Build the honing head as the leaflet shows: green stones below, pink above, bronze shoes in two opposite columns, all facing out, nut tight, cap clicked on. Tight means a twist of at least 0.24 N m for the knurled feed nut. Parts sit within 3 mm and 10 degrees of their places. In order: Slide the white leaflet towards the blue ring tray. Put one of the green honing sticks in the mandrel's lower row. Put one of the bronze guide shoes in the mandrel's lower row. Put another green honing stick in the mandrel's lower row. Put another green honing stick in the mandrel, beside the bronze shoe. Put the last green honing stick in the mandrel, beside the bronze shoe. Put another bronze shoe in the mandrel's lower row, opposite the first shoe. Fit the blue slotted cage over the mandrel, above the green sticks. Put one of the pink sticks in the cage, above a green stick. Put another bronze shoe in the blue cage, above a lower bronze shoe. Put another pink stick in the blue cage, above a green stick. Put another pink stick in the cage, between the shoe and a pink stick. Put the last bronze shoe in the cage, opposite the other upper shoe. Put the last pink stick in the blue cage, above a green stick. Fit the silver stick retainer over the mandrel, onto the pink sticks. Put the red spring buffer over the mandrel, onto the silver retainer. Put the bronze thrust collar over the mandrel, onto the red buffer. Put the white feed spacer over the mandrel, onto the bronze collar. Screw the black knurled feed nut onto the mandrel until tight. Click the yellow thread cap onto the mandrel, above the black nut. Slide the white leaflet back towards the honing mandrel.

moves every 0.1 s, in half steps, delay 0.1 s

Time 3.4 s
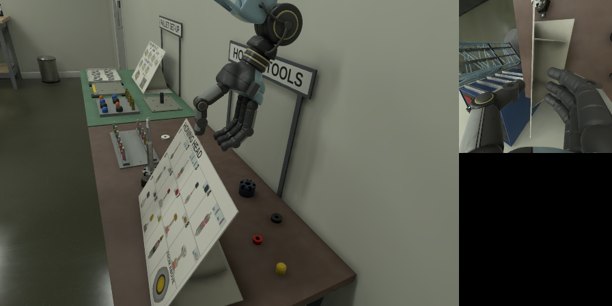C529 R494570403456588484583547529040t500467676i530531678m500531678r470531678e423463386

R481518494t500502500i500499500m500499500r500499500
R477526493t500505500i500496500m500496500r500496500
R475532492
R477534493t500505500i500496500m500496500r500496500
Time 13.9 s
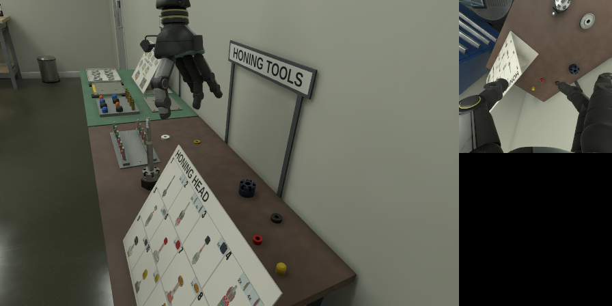C529 R472558416514598484543508590098t500434676i530620661m500555678r470623659e379429377

R436522621508452486500t500509500m500488500
R439530618508454486500t500510500m500489500
R441536614508456486500t500510500m500488500
R441546614507456488500t500509500m500488500
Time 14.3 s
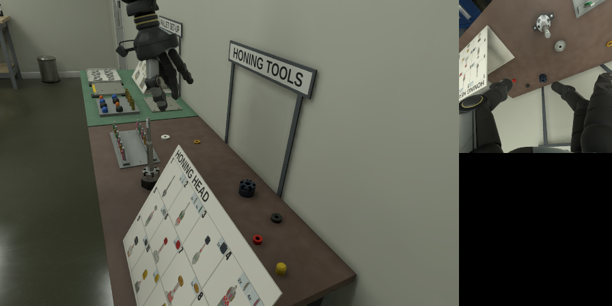C529 R459563442529596496510501599075t500443676i530620661m500541678r470623659e372428381

R441552612507456488500t500510500m500488500
R445556609506456490500t500511500m500488500
R446554605508458490500t500512500m500495500
R453548593508464490500t500512500m500495500
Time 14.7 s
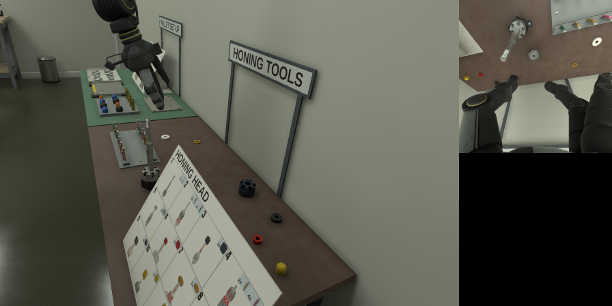C529 R446574467536592511477497597050t500454676i530620661m500527678r470623659e371431392

R463538576507470492500t500512500
R475526550506478496500t500512500
R488516530505488498500
R497508514503494499500t500503499i500504497m500494498r500501499
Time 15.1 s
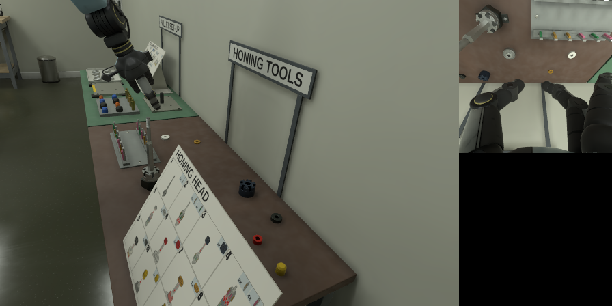C529 R438582484537590524455495589032t500467676i530620661m500522678r470623659e370435402

Rt500501500i500505496m500500499r500502498
Rt500504500m500501500
Rt500503499m500498499r500502498
Rt500508498i500498502m500489497r500499501
